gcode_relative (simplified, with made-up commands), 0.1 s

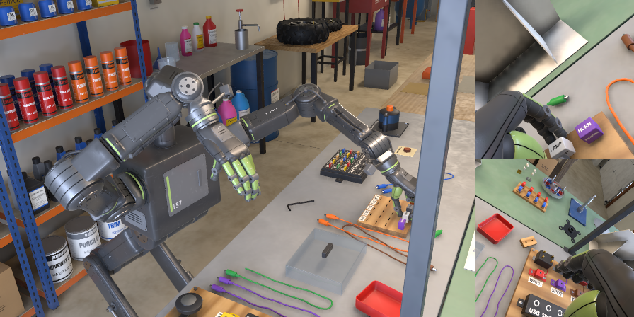R 421 -142 1184, 0 0 -100, 100 0 0, 96, tips 15 -12 123, 21 106 124, 4 106 125, -13 107 122, -28 104 102. L 604 391 899, 3 1 -100, -99 -15 -3, 18, tips 15 -30 125, 24 -62 126, 6 -64 126, -10 -40 66, -21 -39 60. Base. Camera 1031 -797 1676, -61 67 -44, 76 65 -5

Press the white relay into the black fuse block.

T2 G91 G1 X0.0 Y0.0 Z0.0 A0.0 B0.0 C0.0 S0.0
T2 M100 (thumb) 0.1 -3.0 0.1
T2 M100 (index) 0.1 3.6 0.0
T2 M100 (middle) 0.0 3.6 0.0
